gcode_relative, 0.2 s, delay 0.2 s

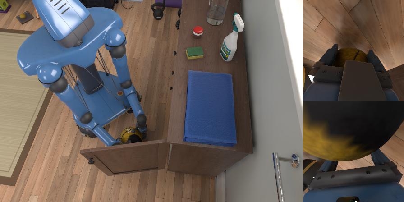R 412 -74 95, -28 29 -92, 95 -2 -30, 94. L 427 102 102, 8 -18 -98, 99 -7 9, 94. Camera 1007 -163 1836, -39 27 -88, 60 80 -3

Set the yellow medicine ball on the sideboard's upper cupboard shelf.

T1 G91 G1 X-13.2 Y-16.0 Z-14.4 A-2.6 B2.1 C0.5 S94.0
T2 G91 G1 X-10.6 Y12.3 Z-14.9 A2.4 B1.4 C-1.9 S94.0
